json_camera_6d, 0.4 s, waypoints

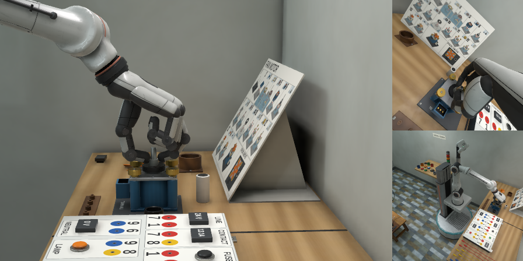R -80 67 1224, 1 98 19, 97 -5 22, 5, tips 22 47 153, 27 82 156, 9 64 89, -15 61 79, -31 59 73. Base. Camera 390, 0 -98 -19
{"arm": {"position": [-0.080, 0.067, 1.224], "rotation": [-0.228, -0.181, 0.957, 0.974, -0.048, 0.223], "gripper": 0.005, "thumb": [0.022, 0.047, 0.153], "index": [0.027, 0.082, 0.156], "middle": [0.009, 0.064, 0.089], "ring": [-0.015, 0.061, 0.079], "little": [-0.031, 0.059, 0.073]}, "base": [0.000, 0.000, 0.000]}

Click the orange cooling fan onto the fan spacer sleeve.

{"arm": {"position": [-0.081, 0.034, 1.224], "rotation": [-0.229, -0.179, 0.957, 0.973, -0.049, 0.223], "gripper": 0.015, "thumb": [0.023, 0.040, 0.154], "index": [0.025, 0.093, 0.156], "middle": [0.009, 0.062, 0.097], "ring": [-0.015, 0.059, 0.085], "little": [-0.031, 0.059, 0.077]}, "base": [0.000, 0.000, 0.000]}
